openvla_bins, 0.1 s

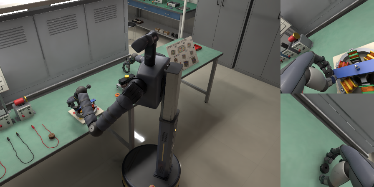R -141 -229 2341, 0 81 59, -73 -40 55, 40, tips 15 19 124, 23 75 125, 6 74 125, -10 41 66, -21 39 59. L -493 107 1738, 0 81 58, 89 27 -36, 18, tips 26 -30 123, 23 -65 125, 5 -61 124, -10 -40 63, -21 -40 56. Base. Camera 1997, 1 -81 -59

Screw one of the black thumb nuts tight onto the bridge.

128 128 128 128 128 128 107 128 128 128 128 128 128 128 128 128 128 128 128 128 128 128 128 128 128 128 160 152 0 127 127 127 128 129 127 128 128 128 128 128 128 128 128 127 128 128 128
